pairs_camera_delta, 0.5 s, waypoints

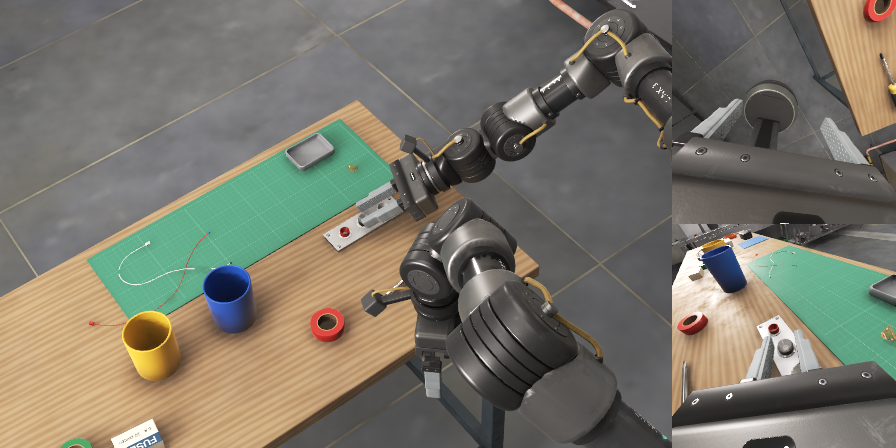R 55 -20 1916, -85 47 25, -22 -73 65, 30. L 144 180 1499, 9 64 76, 18 -76 62, 110. Camera 1479, -9 -64 -76

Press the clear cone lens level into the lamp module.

R: position x=+2 y=-11 z=-14 rotation rx=+0.1 ry=+0.0 rz=-0.1 grip=+1 | L: position x=+0 y=+0 z=+1
